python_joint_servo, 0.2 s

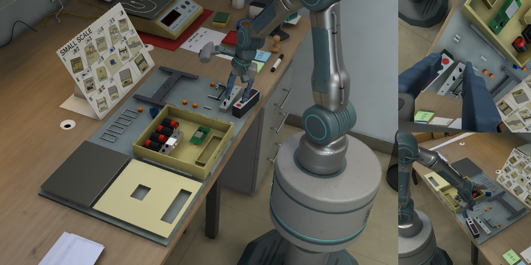R joints 25 10 133 21 28 27, 418 -131 118, 22 9 -97, 91 35 24, 48. Torso joints 69. Base. Camera -149 1273 1259, 33 -67 -66, -89 -45 1
arm.servo_j([0.429, 0.176, 2.328, 0.365, 0.496, 0.464])
arm.gripper.move(0.048)
torso.move(0.069)
base.move(0.000, 0.000, 0.000)

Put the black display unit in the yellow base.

arm.servo_j([0.527, 0.182, 2.344, 0.345, 0.417, 0.683])
